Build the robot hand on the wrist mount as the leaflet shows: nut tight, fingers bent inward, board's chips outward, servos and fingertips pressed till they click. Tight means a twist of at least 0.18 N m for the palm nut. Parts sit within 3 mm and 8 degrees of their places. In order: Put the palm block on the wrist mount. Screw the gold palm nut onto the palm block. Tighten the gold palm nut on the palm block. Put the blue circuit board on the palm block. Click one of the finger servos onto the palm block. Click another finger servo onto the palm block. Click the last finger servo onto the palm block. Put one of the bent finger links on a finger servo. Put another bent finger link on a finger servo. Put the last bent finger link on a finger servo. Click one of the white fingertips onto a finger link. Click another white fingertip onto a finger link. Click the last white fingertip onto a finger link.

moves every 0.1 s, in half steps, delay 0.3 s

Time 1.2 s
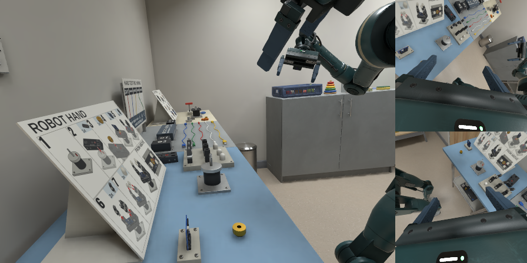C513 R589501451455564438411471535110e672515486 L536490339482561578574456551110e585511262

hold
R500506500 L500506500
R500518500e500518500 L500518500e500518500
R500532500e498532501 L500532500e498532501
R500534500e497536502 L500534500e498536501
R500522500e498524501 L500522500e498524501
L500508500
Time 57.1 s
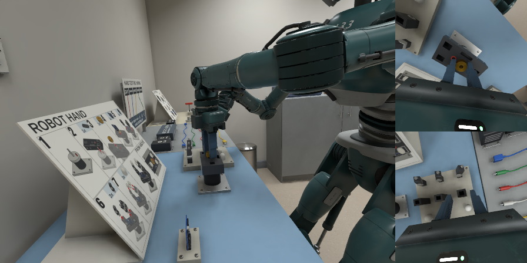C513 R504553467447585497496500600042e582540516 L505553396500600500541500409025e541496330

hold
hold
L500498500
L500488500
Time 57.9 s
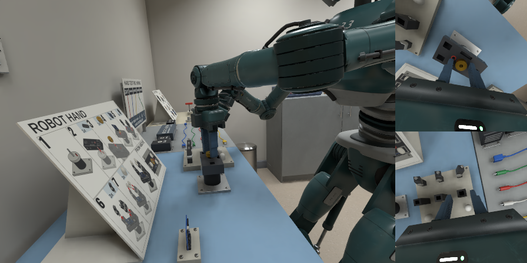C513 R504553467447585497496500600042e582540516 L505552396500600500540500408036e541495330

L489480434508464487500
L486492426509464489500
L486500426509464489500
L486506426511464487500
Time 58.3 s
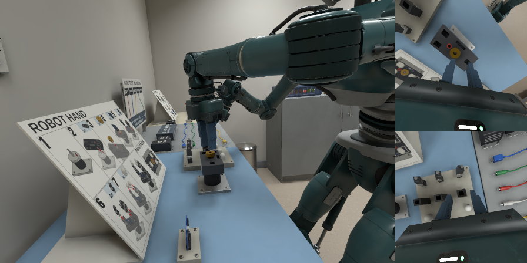C513 R504553468447585497496500600042e582540516 L504544388506600504556500417028e542493325

L486506426512464489500
L486510426511464492500
L485512427511464492500
L485514427513464491500
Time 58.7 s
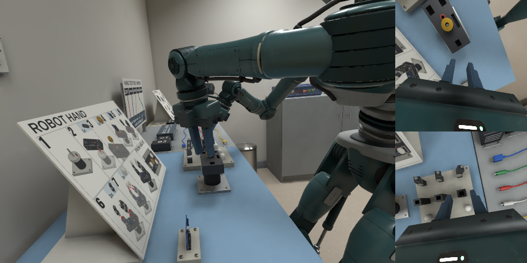C513 R504553468447585497496500600042e582540516 L501545370513598516578500438028e550494311

L483516428514464492500
L483518428514464495500
L483520428514464495500
L482520431515464497500
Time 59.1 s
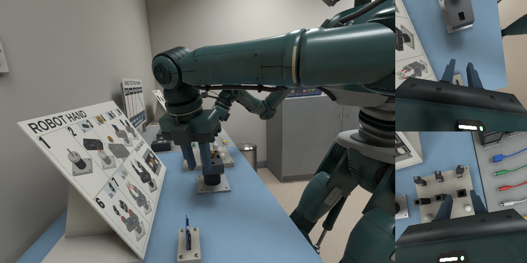C513 R504553468447585497496500600042e582540516 L498547356513595527591499458028e555496305

L481524432513464498500
L482524437513466498500
L485524445512470499500
L490522463508478501500
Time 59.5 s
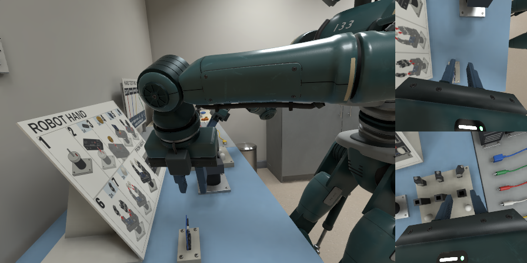C513 R504553467447585497496500600042e582540516 L494552339506591541599499488028e563500297

L493518480506486501500
hold
hold
hold
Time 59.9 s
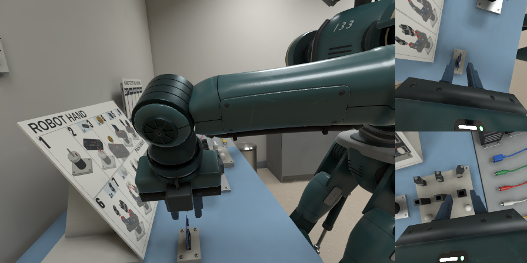C513 R504553467447585497496500600042e582540516 L491557331498588548600499505028e567502295

L500500500
L500502500
L500510503
L500520507
L500524507
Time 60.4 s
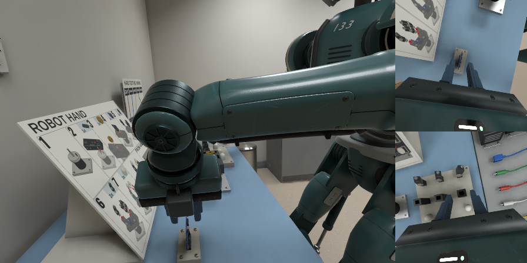C513 R504553467447585497496500600042e582540516 L491557331498588548600499505028e567502295

L499524506
L499520506
L499520506
L501518504
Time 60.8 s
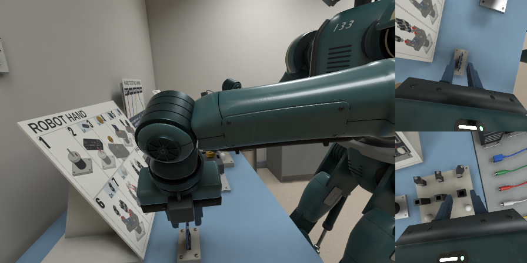C513 R504553467447585497496500600042e582540516 L491561332498588548600499505028e566504296

L500514503
hold
L500502500
L500500500500500500472
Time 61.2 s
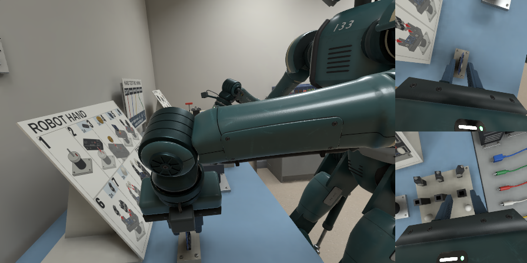C513 R504553467447585497496500600042e582540516 L491565333498588548600499505028e566506297

L500500500
hold
hold
hold
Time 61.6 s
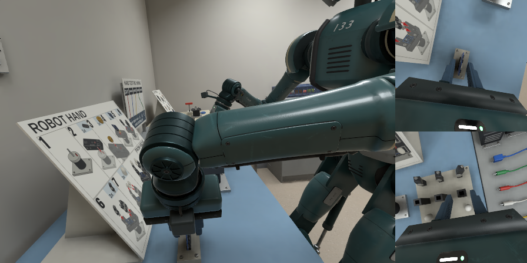C513 R504553467447585497496500600042e582540516 L491566333498588548600499505021e566506297

hold
hold
hold
L500490500
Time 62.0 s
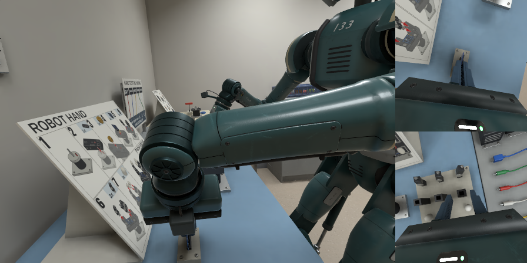C513 R504553467447585497496500600042e582540516 L491566333498588548600499505003e566506297

L501476502
L503464508
L507458520
L514450539
L519444560
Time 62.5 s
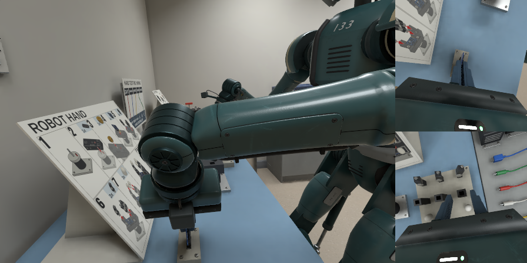C513 R504553467447585497496500600042e582540516 L491561334498588548600500505003e566504296

L524444574
L524446581e496478498
L528448586
L529450588
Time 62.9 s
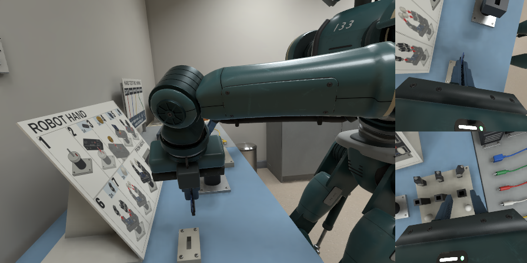C513 R504553468447585497496500600042e582540516 L495550346498588548600500505003e567501294

L528456591
L528462593
L529466595
L530474597
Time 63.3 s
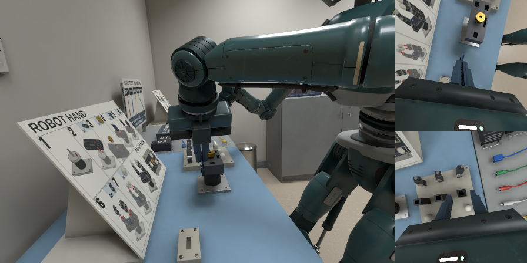C513 R504553467447585497496500600042e582540516 L501539365498588548600500506003e564497296

L529488595501502502500
L528506591
L523528570
L517542547
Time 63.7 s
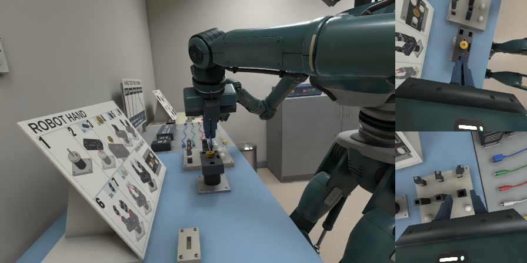C513 R504553467447585497496500600042e582540516 L506534383498588548600500505003e559496301

L508542524
L501530509
L501516502
hold
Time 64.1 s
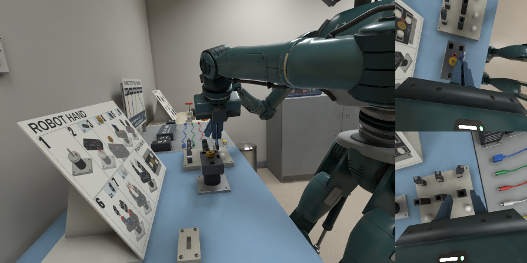C513 R504553467447585497496500600042e582540516 L511541397498588548600500505003e553500308

hold
hold
L497504500
L497508500
L500512500
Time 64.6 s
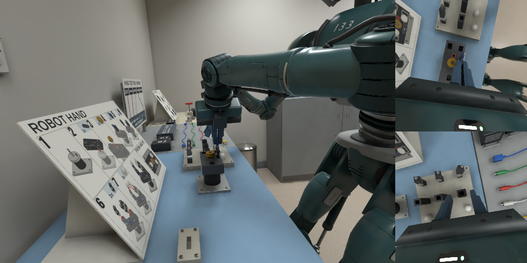C513 R504553467447585497496500600042e582540516 L511543397497588548600500505003e554501308

L500514500
L500516500
L500514500
L499514498
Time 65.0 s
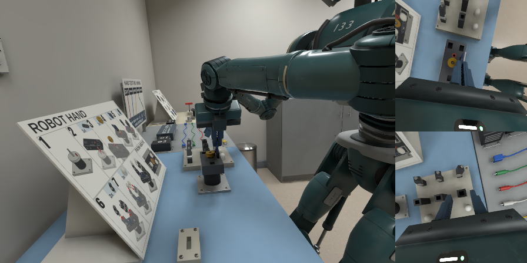C513 R504553467447585497496500600042e582540516 L511546397497588548600500505003e554502308

L500508500
L500504500
L498502501
hold
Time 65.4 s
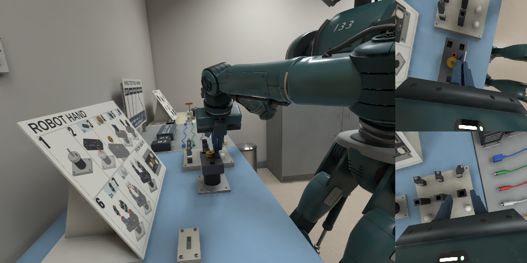C513 R504553468447585497496500600042e582540516 L511548397498588548600500505003e554503308

hold
L500502500500502500515
hold
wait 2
R498506501 L500494500
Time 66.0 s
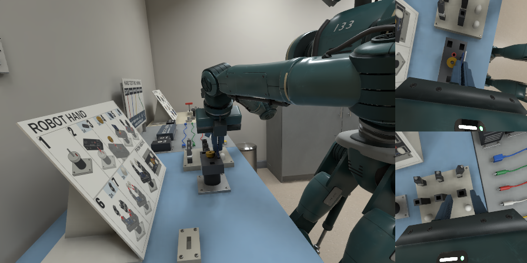C513 R504553467447585497496500600042e582540516 L511548397498588548600500504013e554503308

R496518501 L500482500
R493524500 L499470498500496500500
R494522499 L500464493500490500500
R494522499 L502462482500480500500
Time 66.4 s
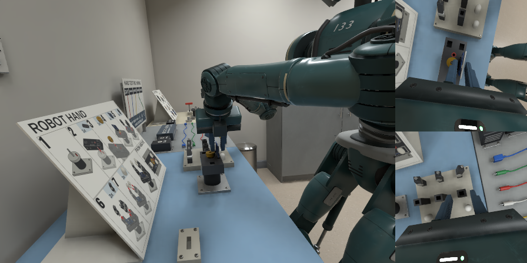C513 R504554468447585497496500600042e582540516 L511548397498588548600500504018e554503308

R494522499 L504464468500470500500e521474468
R494520499 L506468456500464500500
R496516498 L508472450500462500500
R497510500500500500460 L509474447503462500500
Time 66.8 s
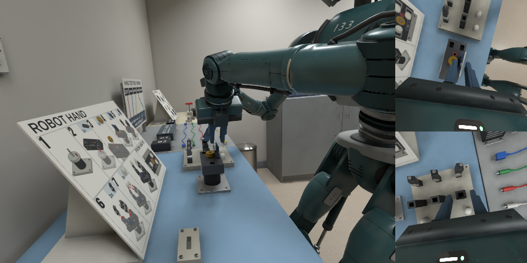C513 R502560468447585497496500600042e584541516 L511540394493588548599500515018e556498304

R500504500500500500460 L509478444503462500500
R500500500500500500462 L510480441500462500500
L510480441499462498500
L508482443500462500500
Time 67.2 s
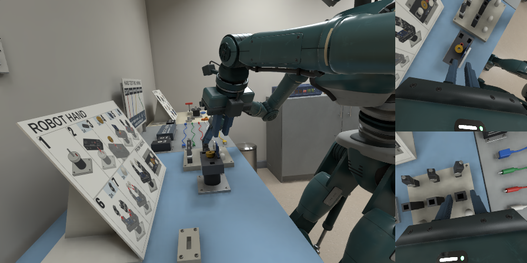C513 R501562467447585497496500600038e584542515 L512534385481587545592500539018e563495297

L510484441500462500500
L510484441500462500500
L510486441500462500500
L510488439500460500500
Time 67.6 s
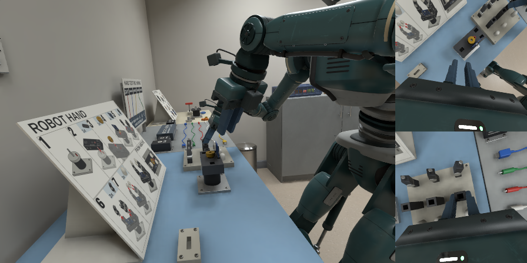C513 R501563468447585497496500600023e584542515 L514530372469587538577500563018e573493289

L512490437500460500500
L512492442500464500500
L510498446500466500500
L508502457500472500500
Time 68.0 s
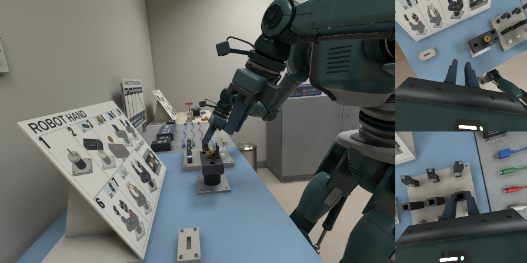C513 R501562467447585497496500600023e584542515 L516527359459587528556500583018e583490283

L506506474500482500500
L502508489500492500500
L499506496
hold
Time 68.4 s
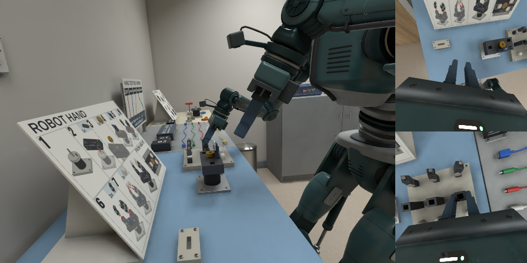C513 R501562467447585497496500600023e584542515 L519526347452586516532500595018e592489280

hold
hold
R500490500
R500476500
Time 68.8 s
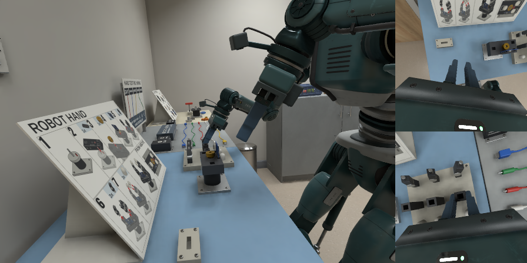C513 R501562467447585497496500600023e584542515 L519527346452587515530500595018e592489280

R500460497
R499450488
R500438466e447474494
R502430444e425454495
R502428432e413446486
